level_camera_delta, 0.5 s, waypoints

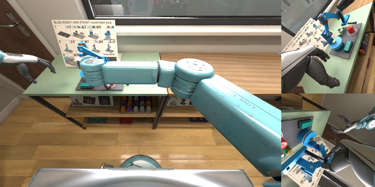R -234 268 409, 4 29 96, -100 4 3, 5, tips 16 32 124, 16 59 125, 7 43 68. L -497 331 360, 0 100 1, -50 0 -86, 75, tips 15 -2 124, 24 -92 126, 6 -91 126. Base. Camera 1273, 0 80 59, 100 0 0

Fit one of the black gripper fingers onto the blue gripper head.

R501528501500500500495t500504499i501497499m500500500 L500500500t500500500i500500500m500500500 B500500500
